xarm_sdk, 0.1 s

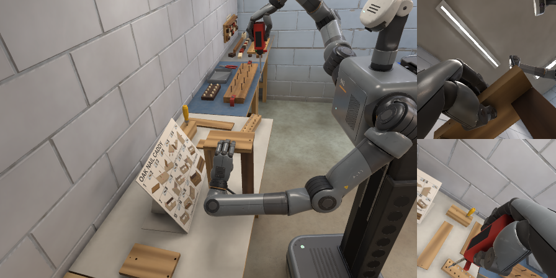R 390 -336 564, 0 0 -100, 94 -34 0, 35, tips 17 22 123, 26 74 124, 6 74 125, -15 70 121. L 541 41 278, -25 -97 8, 5 -10 -99, 12, tips 17 -33 123, 25 -62 126, 6 -61 125, -14 -59 122. Base. Camera 560 871 892, 6 -82 -57, -100 -2 -8
right.set_servo_cartesian([390.3, -336.2, 564.3, 179.8, -0.1, 69.8])
right.set_gripper_position(310)
right.move_thumb(16.9, 22.3, 123.3)
right.move_index(26.0, 74.1, 124.3)
right.move_middle(5.6, 73.5, 124.6)
right.move_ring(-14.7, 70.1, 120.7)
left.set_servo_cartesian([541.2, 41.0, 278.5, -85.2, 4.2, 166.1])
left.set_gripper_position(104)
left.move_thumb(17.3, -33.1, 123.1)
left.move_index(24.8, -62.0, 125.6)
left.move_middle(5.6, -60.7, 125.0)
left.move_ring(-13.7, -59.3, 121.6)
base.move(0.0, 0.0, 0.0)

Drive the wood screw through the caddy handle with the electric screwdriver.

right.set_servo_cartesian([391.6, -337.2, 564.6, 179.9, 0.0, 69.8])
right.set_gripper_position(178)
right.move_thumb(23.6, 72.3, 98.3)
right.move_index(26.0, 54.2, 119.3)
right.move_middle(5.6, 47.6, 112.7)
right.move_ring(-16.7, 65.1, 119.6)
left.set_servo_cartesian([542.3, 39.9, 277.3, -85.2, 4.2, 166.1])
left.set_gripper_position(119)
left.move_thumb(17.0, -32.0, 122.8)
left.move_index(24.8, -63.0, 124.6)
left.move_middle(5.6, -61.7, 124.0)
left.move_ring(-13.7, -61.3, 121.7)
